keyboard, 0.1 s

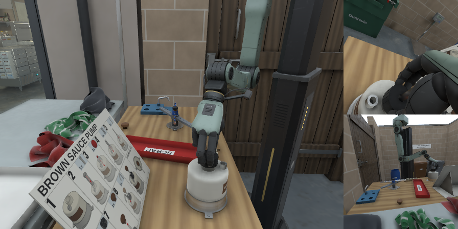R 121 365 567, 1 100 -1, -44 0 -90, 48, tips 19 22 148, 31 89 150, 9 90 150, -14 52 67. Base. Camera 531, 0 38 93, 100 -1 0

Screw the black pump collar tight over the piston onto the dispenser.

> f1 e6 x15
